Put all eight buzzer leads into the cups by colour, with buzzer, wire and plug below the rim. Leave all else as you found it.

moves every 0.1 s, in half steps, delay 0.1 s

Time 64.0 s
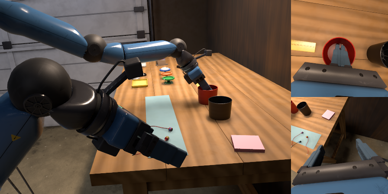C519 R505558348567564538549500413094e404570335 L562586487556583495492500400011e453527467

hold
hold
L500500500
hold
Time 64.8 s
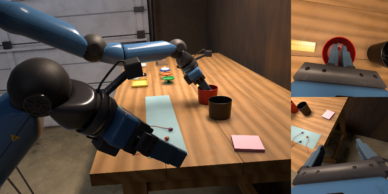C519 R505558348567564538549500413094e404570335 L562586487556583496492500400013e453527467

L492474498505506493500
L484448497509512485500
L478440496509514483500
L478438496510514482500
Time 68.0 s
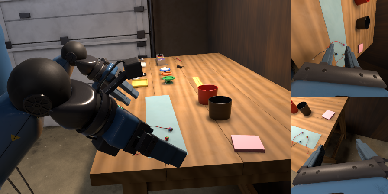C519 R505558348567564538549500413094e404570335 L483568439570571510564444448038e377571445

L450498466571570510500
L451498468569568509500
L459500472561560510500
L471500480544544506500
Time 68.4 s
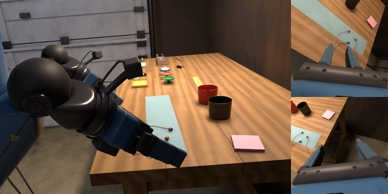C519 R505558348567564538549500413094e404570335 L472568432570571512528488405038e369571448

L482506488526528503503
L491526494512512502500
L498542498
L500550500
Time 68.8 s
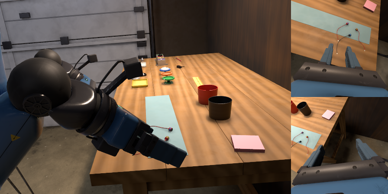C519 R505558348567564538549500413094e404570335 L470573430570570512516500401041e364570451

L500548500
L500536500
L500522500
hold
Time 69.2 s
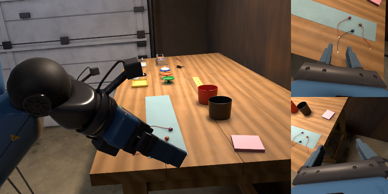C519 R505558348567564538549500413094e404570335 L470581430570570511516500401041e360569452

hold
hold
L504518501500500500477
L510536502
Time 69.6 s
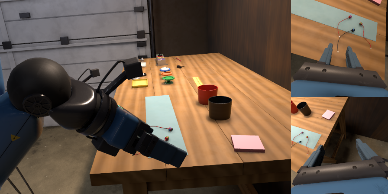C519 R505558348567564538549500413094e404570335 L471583430570570511516500401041e360569452

L512540502
L510534502
L506526501
L504516501
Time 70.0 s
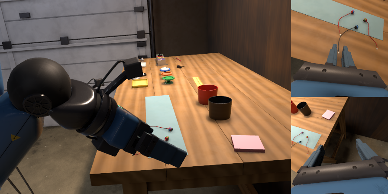C519 R505558348567564538549500413094e404570335 L473591431570570511516500401018e359569452

hold
hold
L500502500500500500482
hold
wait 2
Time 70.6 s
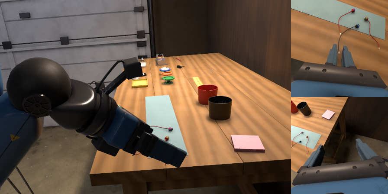C519 R505558348567564538549500413094e404570335 L473592431570570512516500401018e359569452

hold
hold
hold
hold
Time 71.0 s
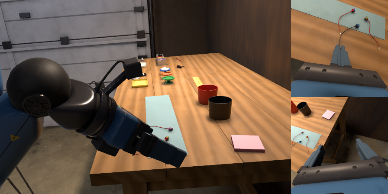C519 R505558348567564538549500413094e404570335 L473592431570570512516500401003e359569452

L513488496498502498500
L529472489498504498500
L551454481498504498500
L568442475497506495500
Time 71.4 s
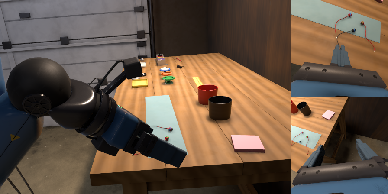C519 R505558348567564538549500413094e404570335 L479586429572569509514499401003e366570449

L575436470497506495500
L573434471498506498500
L557428479498506498500
L538422485497504495500
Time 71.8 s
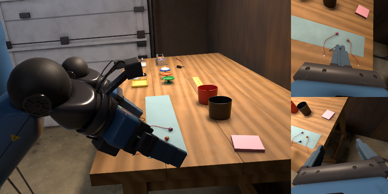C519 R505558348567564538549500413094e404570335 L494572423574568505509497400003e385571442

L522418494
L514418503499500496500
L520422510499498496500
L532426514497496495500
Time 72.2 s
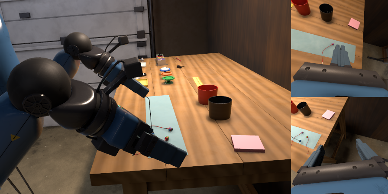C519 R505558348567564538549500413094e404570335 L499554423576565503509495401003e398569439

L545438521496496497500
L556452527498494498500
L569466534499492496500
L578480540499490496500
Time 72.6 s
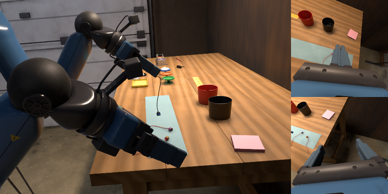C519 R505558348567564538549500413094e404570335 L511543428577563506513493401003e413564437

L583490543497490495500
L588496542497492495500
L588500542499492494500
L585500543499492494500
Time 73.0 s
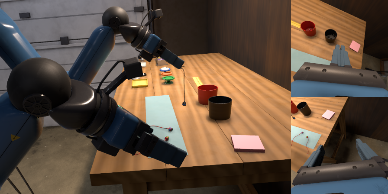C519 R505558348567564538549500413094e404570335 L531542438578561510520491402003e425558439

L584498541499494496500
L584498541497494495500
L576500537497496493500
L565500531499496496500
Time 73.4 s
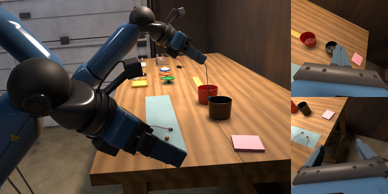C519 R505558348567564538549500413094e404570335 L549541446580559512524488404003e436551442

L552500524
L539500518500498498500
L526500511500498498500
L515500507
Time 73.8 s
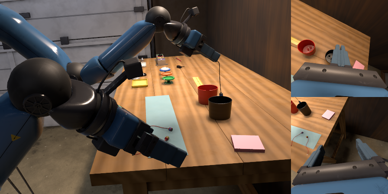C519 R505558348567564538549500413094e404570335 L558541451580558514525488404003e441546444

L506500503
hold
hold
L500500500
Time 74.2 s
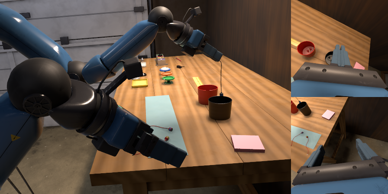C519 R505558348567564538549500413094e404570335 L559541451580558514526488404003e442545444

hold
hold
hold
hold
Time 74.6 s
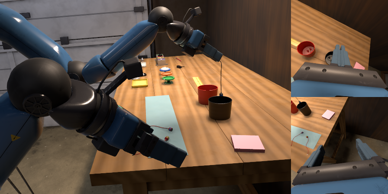C519 R505558348567564538549500413094e404570335 L559541451580558514526488404003e442545444

hold
L494526497503500507500
L489554494508500514500
L489576494511500518500
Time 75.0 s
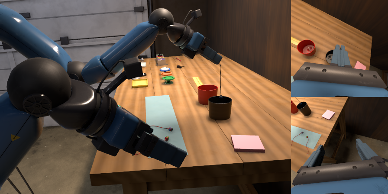C519 R505558348567564538549500413094e404570335 L558547451577562516526492404003e441546443

L493588497510500522500
L502588500503500527500
L514580503496500532500
L519576506492500533500
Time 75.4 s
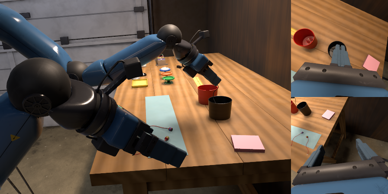C519 R505558348567564538549500413094e404570335 L559566450563575518527500404003e444543443

L519574508492502531500
L515574507493502525500
L511572506494500521500
L506554503495500515500
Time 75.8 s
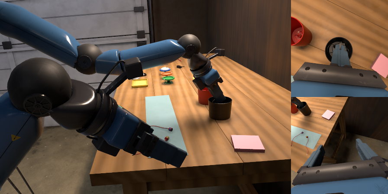C519 R505558348567564538549500413094e404570335 L562584452546588513526500403003e455529445

L502530500496500509510
L500514500
hold
hold
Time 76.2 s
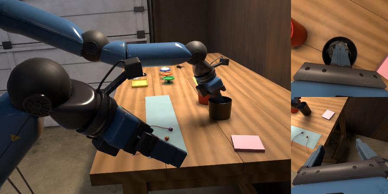C519 R505558348567564538549500413094e404570335 L563588452543590512526500403009e459523445

hold
hold
hold
hold
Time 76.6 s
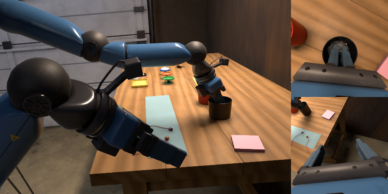C519 R505558348567564538549500413094e404570335 L563588452543590511526500403013e459523445

L496476497501500494500
L493452497504500489500
L482440497505500485500
L469438492505500483500
